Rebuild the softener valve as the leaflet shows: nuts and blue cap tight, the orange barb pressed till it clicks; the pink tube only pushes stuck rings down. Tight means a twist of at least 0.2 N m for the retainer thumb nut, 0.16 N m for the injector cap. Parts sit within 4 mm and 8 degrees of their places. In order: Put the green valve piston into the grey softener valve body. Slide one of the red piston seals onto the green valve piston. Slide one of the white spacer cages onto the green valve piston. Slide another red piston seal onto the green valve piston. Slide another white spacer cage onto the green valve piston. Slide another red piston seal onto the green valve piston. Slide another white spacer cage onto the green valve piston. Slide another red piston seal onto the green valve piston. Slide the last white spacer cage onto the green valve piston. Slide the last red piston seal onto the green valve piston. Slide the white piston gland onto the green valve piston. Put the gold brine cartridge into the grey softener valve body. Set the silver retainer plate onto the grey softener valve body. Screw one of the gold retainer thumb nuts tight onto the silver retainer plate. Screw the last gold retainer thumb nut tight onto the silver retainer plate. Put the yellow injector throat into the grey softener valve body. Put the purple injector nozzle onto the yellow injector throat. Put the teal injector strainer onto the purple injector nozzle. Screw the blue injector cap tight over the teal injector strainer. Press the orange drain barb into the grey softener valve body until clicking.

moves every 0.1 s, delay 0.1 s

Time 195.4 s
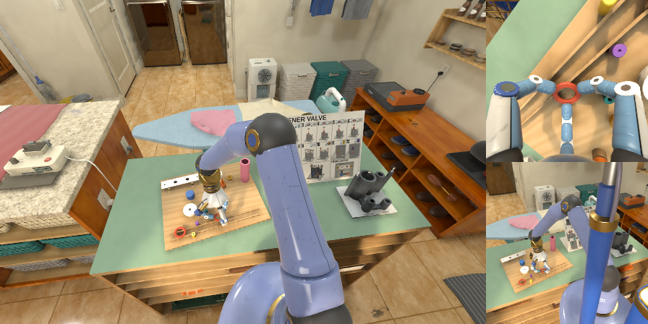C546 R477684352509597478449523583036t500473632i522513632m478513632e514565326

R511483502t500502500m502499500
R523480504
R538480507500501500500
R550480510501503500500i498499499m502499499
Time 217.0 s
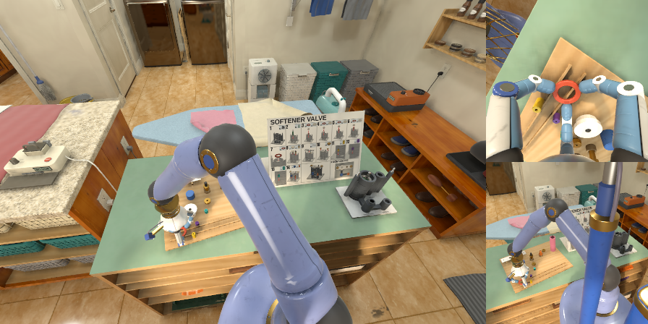C546 R443684337500600500466500594038t500472632i523514633m477513633e494562313

Rt500501500i500499500m501500500
Rt500501499i498498499m502499499
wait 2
R500497500
R500492500
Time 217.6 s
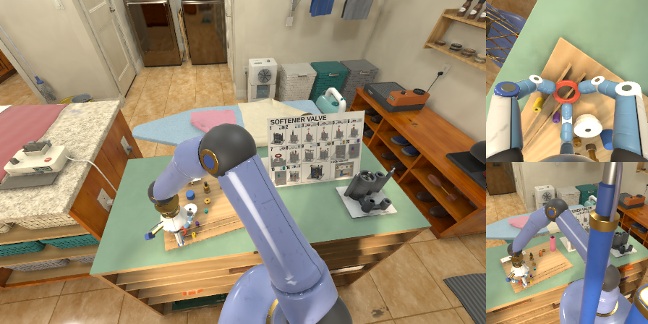C546 R443684337500600500466500594037t500473632i523514633m478513632e494562313

R507487501t500502499m502498499
R518483504i498499499
R532481508500501500500e528483498
R547483512
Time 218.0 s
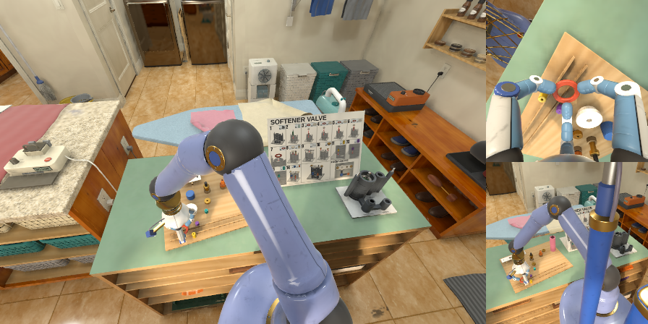C546 R448677338499600500466499594035t500473632i522513632m479512632e502556312

R556485514500501500500t500502500
R559486514500502499500
R561486514499503499500
R561486515499503499500
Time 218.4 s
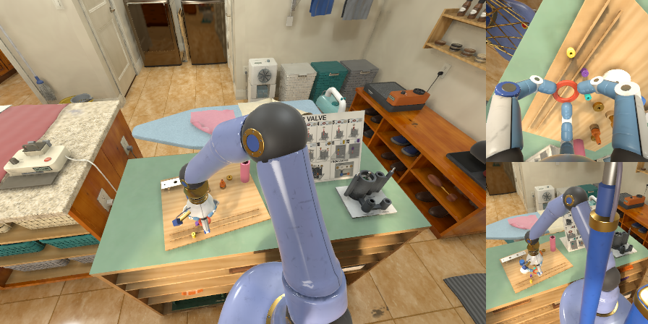C546 R472671344499600501468499595035t500474632i522513632m479512632e518548308

R561487515500504500500
R561487515500504500500
R561486515499504499500
R561486515499505499500
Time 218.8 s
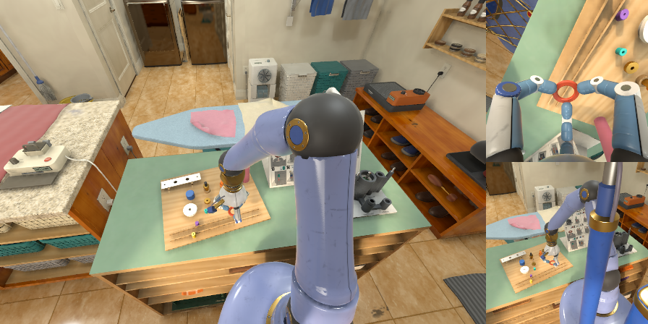C546 R495666350499600501473499596034t500474632i522513632m479512632e529544304

R561487515500505499500
R560487515500505499500
R560487516500505499500
R561487515500505499500
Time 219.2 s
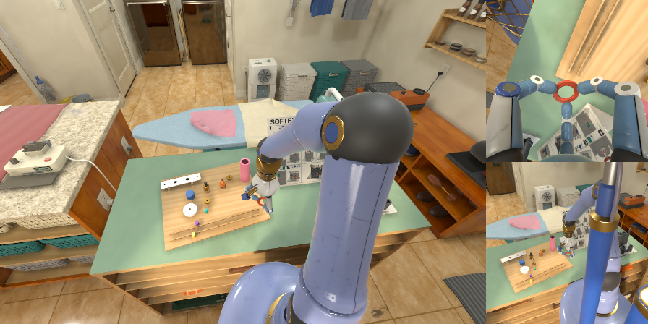C546 R522660356499600500480499598034t500474632i522513632m479512632e539541299

R561487515500505499500
R561487515500505499500
R561487516500505499500e523505502
R561487516500505499500
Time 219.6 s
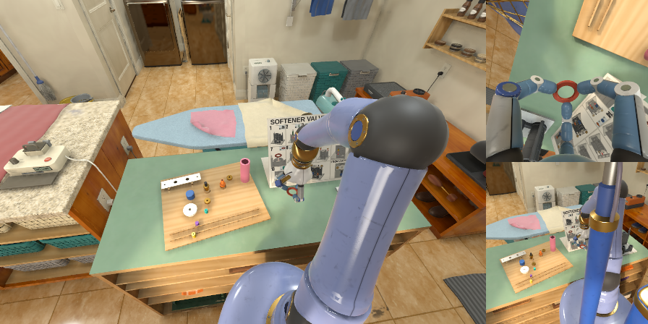C546 R552653363499600500488500599034t500474632i522513632m479512632e550542298

R562487515500504500500
R561487515501504500500
R561487516501504499500
R561487516500503499500
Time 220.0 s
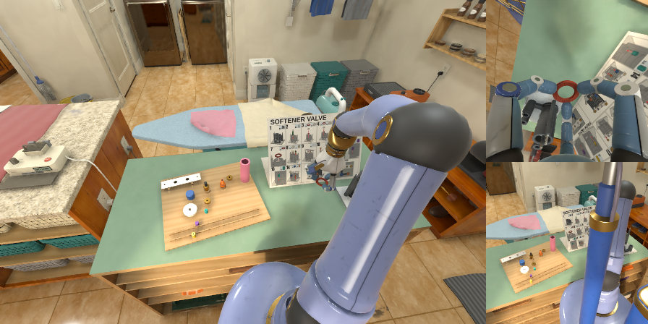C546 R578647370499600501494499600034t500474632i522513632m479512632e560547302

R561487516500503499500
R561488515501503499500
R558492514501502499500
R555497514
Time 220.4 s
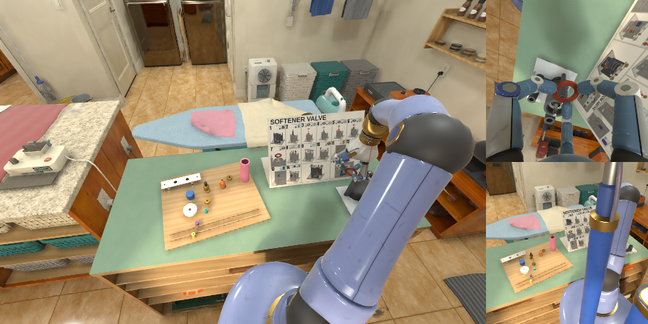C546 R602642375499600500498500600034t500474632i522513632m479512632e569553306

R543506512
R527516507
R512517504
hold
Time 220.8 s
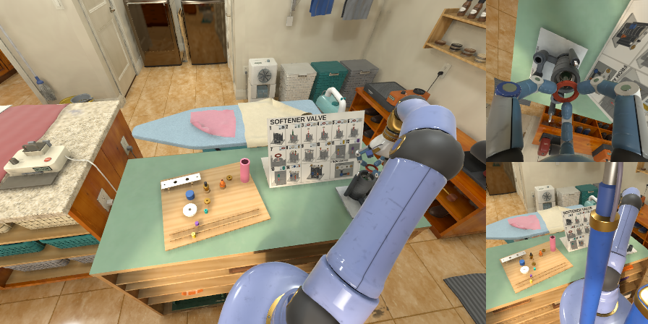C546 R621646380499600500498500600034t500474632i522513632m479512632e579566313

hold
R500499500
hold
R500504500
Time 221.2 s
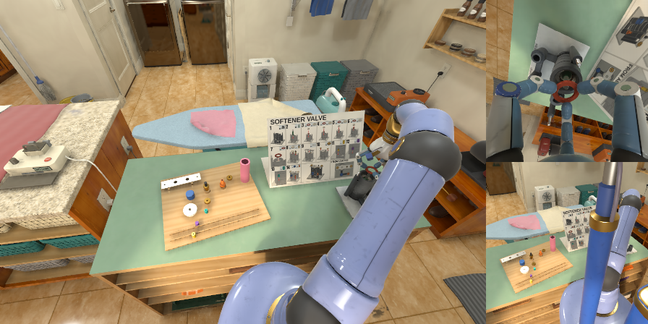C546 R621647380500600501498499600034t500474632i522513632m479512632e579566313

R498512499501501499500
R498516499
R499513500
R500510500
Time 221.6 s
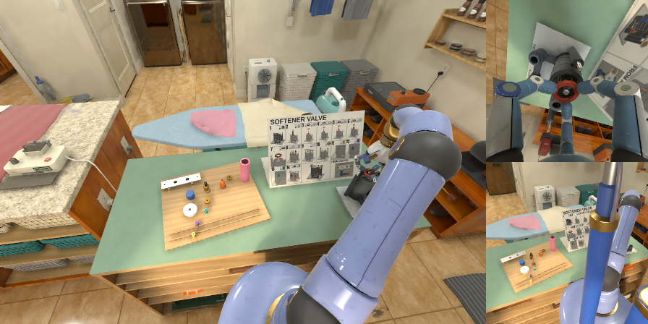C546 R621651380501600502499498600034t500474632i522513632m479512632e579566313

R500508500
R500505500
hold
hold
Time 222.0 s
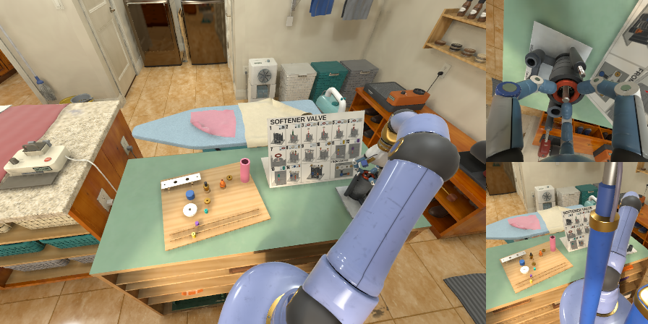C546 R621655380501600502499498600035t500474632i522513632m479512632e579567314

Ri499500500m501499500
Rt500501500i500499500m500499500
Rt500499500i501500500m499500500
Rt500498500i502501500m498501500
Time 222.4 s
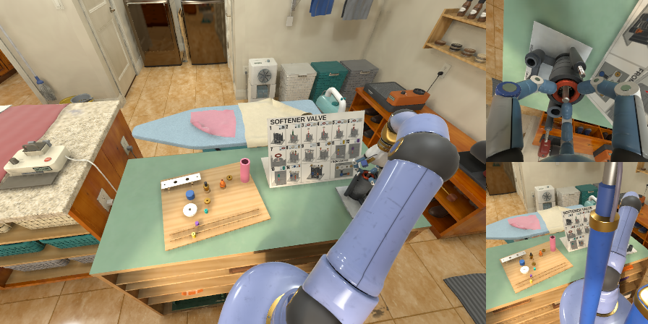C546 R621655380501600502499498600035t500474632i522513632m478512633e579567314

Rt500497500i503502500
Rt500496500i503502500m497502500
Rt500491504i509505505m492505504
Rt500485509i512507510m490506508
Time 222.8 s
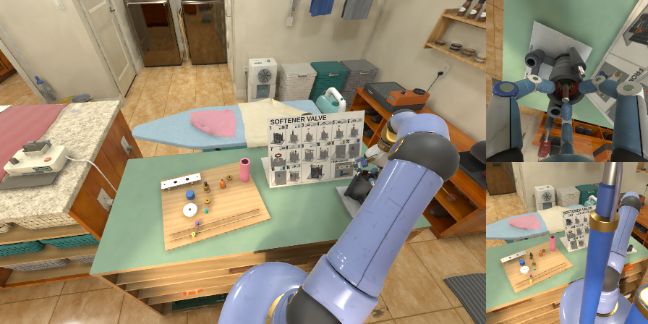C546 R621654380501600502499498600042t500470633i525515633m475514633e579567314

Rt500487507i513508510m490506508
Rt500492504i512507509m492505507
Rt500497501i501501501m497502502
Rt500502501i497498498
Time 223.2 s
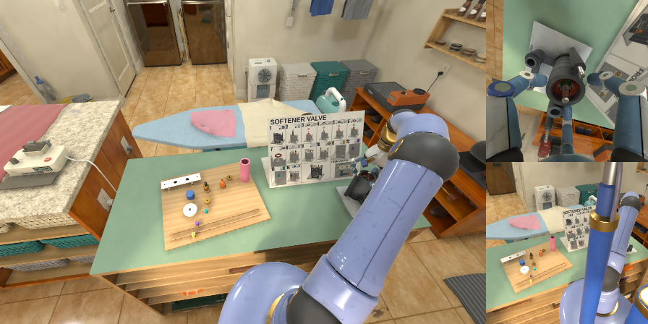C546 R621655380501600502499498600068t500459639i538522643m466521641e579567314

Rt500503500i495497497m500499499
Rt500502500
R500492500t500502500m500498499
R500478500
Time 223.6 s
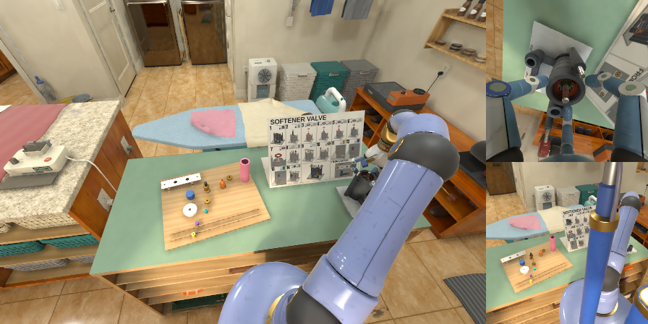C546 R621654380501600502499498600062t500461640i534520640m466520640e579567313

R494469499
R484471498m501500500
R469480496e485479488
R454489495
